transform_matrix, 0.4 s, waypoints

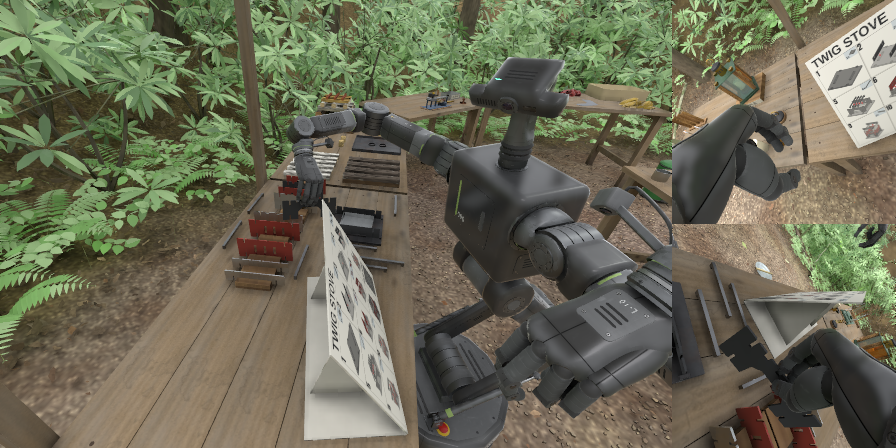R 494 -235 158, 18 15 -97, -34 94 8, 0, tips 17 41 123, 21 54 125, 3 51 124, -12 48 121, -27 50 109. L 322 456 323, 0 0 -100, -100 0 0, 30, tips 15 -24 124, 24 -70 125, 6 -70 125, -10 -40 66, -22 -39 60. Base. Camera 577 596 644, -16 -81 -56, -98 18 4
right matrix: -0.924 -0.339 0.176 0.494 -0.315 0.937 0.149 -0.235 -0.215 0.082 -0.973 0.158; gripper: 0.000; thumb: 0.017 0.041 0.123; index: 0.021 0.054 0.125; middle: 0.003 0.051 0.124; ring: -0.012 0.048 0.121; little: -0.027 0.050 0.109
left matrix: 0.000 -1.000 -0.002 0.322 -1.000 0.000 -0.004 0.456 0.004 0.002 -1.000 0.323; gripper: 0.030; thumb: 0.015 -0.024 0.124; index: 0.024 -0.070 0.125; middle: 0.006 -0.070 0.125; ring: -0.010 -0.040 0.066; little: -0.022 -0.039 0.060
base: 0.000 0.000 0.000

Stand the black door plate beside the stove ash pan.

right matrix: -0.643 -0.764 0.056 0.386 -0.738 0.637 0.221 -0.255 -0.205 0.101 -0.974 0.153; thumb: 0.015 0.070 0.107; index: 0.019 0.033 0.115; middle: 0.005 0.042 0.120; ring: -0.012 0.047 0.120
left matrix: 0.000 -1.000 -0.001 0.322 -1.000 0.000 -0.001 0.456 0.001 0.001 -1.000 0.322; middle: 0.007 -0.069 0.125; little: -0.021 -0.039 0.060
